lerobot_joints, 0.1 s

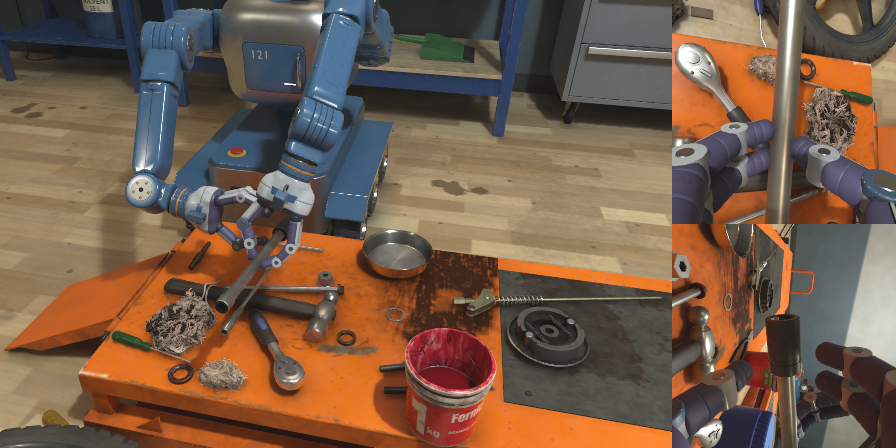R joints 104 -13 61 99 -76 -146, 634 121 326, 5 99 -13, -13 13 98, 45, tips 0 -32 146, 12 31 147, -12 31 147. L joints 122 1 60 28 -42 72, 751 158 344, 37 -32 -87, -5 -95 32, 10, tips 0 12 143, 12 -14 146, -12 -15 146. Torso joints 73. Camera 1471 439 885, -83 -18 -53, -22 98 1
{"right_j1.pos": 104.1, "right_j2.pos": -13.2, "right_j3.pos": 61.4, "right_j4.pos": 98.9, "right_j5.pos": -76.2, "right_j6.pos": -146.1, "right_grip.pos": 36, "right_thumb_x.pos": 0.0, "right_thumb_y.pos": -31.8, "right_thumb_z.pos": 145.5, "right_index_x.pos": 11.5, "right_index_y.pos": 30.7, "right_index_z.pos": 146.6, "right_middle_x.pos": -11.5, "right_middle_y.pos": 30.8, "right_middle_z.pos": 146.6, "left_j1.pos": 122.2, "left_j2.pos": 0.8, "left_j3.pos": 59.9, "left_j4.pos": 28.1, "left_j5.pos": -42.1, "left_j6.pos": 72.4, "left_grip.pos": 8, "left_thumb_x.pos": 0.0, "left_thumb_y.pos": 12.3, "left_thumb_z.pos": 142.8, "left_index_x.pos": 11.5, "left_index_y.pos": -14.3, "left_index_z.pos": 145.9, "left_middle_x.pos": -11.5, "left_middle_y.pos": -14.5, "left_middle_z.pos": 146.2, "t1.pos": 73.5}

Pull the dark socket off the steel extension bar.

{"right_j1.pos": 103.0, "right_j2.pos": -15.5, "right_j3.pos": 59.2, "right_j4.pos": 100.7, "right_j5.pos": -74.6, "right_j6.pos": -145.3, "right_grip.pos": 36, "right_thumb_x.pos": 0.0, "right_thumb_y.pos": -32.1, "right_thumb_z.pos": 145.6, "right_index_x.pos": 11.5, "right_index_y.pos": 30.5, "right_index_z.pos": 146.6, "right_middle_x.pos": -11.5, "right_middle_y.pos": 30.5, "right_middle_z.pos": 146.6, "left_j1.pos": 122.4, "left_j2.pos": 0.8, "left_j3.pos": 60.0, "left_j4.pos": 28.0, "left_j5.pos": -42.2, "left_j6.pos": 72.5, "left_grip.pos": 0, "left_thumb_x.pos": 0.0, "left_thumb_y.pos": -22.7, "left_thumb_z.pos": 119.8, "left_index_x.pos": 11.5, "left_index_y.pos": 19.0, "left_index_z.pos": 126.6, "left_middle_x.pos": -11.5, "left_middle_y.pos": 20.0, "left_middle_z.pos": 125.7, "t1.pos": 73.6}
